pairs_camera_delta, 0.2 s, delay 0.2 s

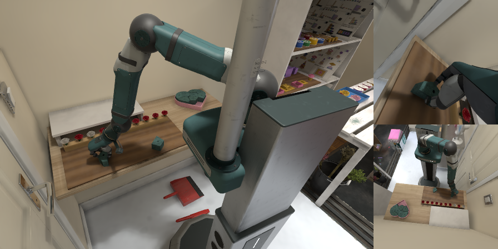R -378 139 909, -8 62 78, -99 3 -13, 20, tips 15 21 124, 15 69 126, 7 43 71. Base. Camera 734, 6 -79 -61

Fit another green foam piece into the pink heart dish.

position x=-1 y=-1 z=+3 rotation rx=-16.6 ry=+15.5 rz=+13.6 grip=-4 thumb thumb_x=+0 thumb_y=+2 thumb_z=+0 index index_x=+0 index_y=-3 index_z=+0 middle middle_x=+0 middle_y=+0 middle_z=+0
